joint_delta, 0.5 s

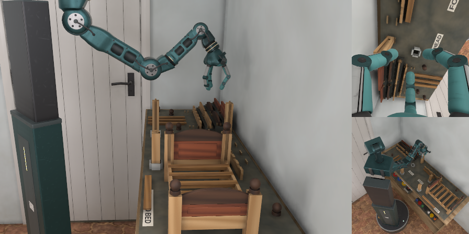R joints 33 51 83 -15 -96 -163, 538 -333 285, 0 0 -100, -54 84 0, 52, tips 0 -34 152, 29 17 152, -30 17 152. Torso joints 766. Base. Camera -549 -1241 580, 66 69 -30, 73 -68 2

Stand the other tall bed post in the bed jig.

R501500498501502500500t500501500i500500500m500499500 B521500532
